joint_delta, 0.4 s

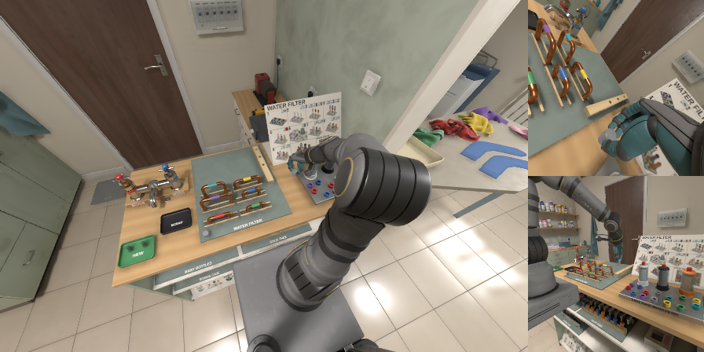R joints 80 7 46 124 45 37 -89, 414 -137 1001, 1 0 -100, 94 35 1, 15, tips 13 25 104, 18 53 105, 3 51 105. Torso joints 579. Base. Head -19 51. Camera 11 134 1546, 60 -20 -78, -32 -95 0

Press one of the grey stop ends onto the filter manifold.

R550585407433443515476486t501512496i500493498m500496498 B500500500
